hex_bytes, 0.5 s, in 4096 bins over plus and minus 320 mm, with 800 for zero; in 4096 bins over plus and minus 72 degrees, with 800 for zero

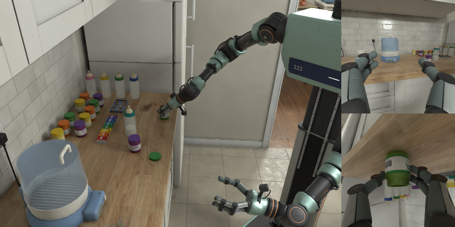R -34 796 1371, -56 71 44, -62 -1 -78, 46, tips 0 -34 145, 12 30 147, -12 30 147. L 159 697 689, -94 -21 27, 26 5 96, 89, tips 0 54 145, 12 -52 147, -12 -52 146. Camera 1753, 0 51 86, 100 0 0

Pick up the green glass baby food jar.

79D82576A7E18047E4BF78008008008008008008008008008008008008008008004A8800800800800800800800800800
